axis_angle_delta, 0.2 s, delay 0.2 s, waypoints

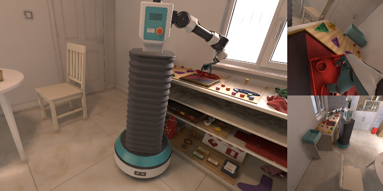R 345 -553 873, 1 2 -100, 63 77 2, 44, tips 16 8 125, 15 89 126, 6 45 62, -10 43 56, -22 42 51. Base. Camera -1173 -19 1215, 92 4 -40, 8 -99 7

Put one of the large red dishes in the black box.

position: -0.3 0.1 0.0; rotation: 0.58 -0.07 -0.81 0.2; gripper: 2.9; thumb: 0.1 1.3 -0.1; index: 0.1 -1.2 0.0; middle: 0.0 0.0 0.0; ring: 0.0 0.0 0.0; little: 0.0 0.0 0.0
base: -0.1 0.0 0.0
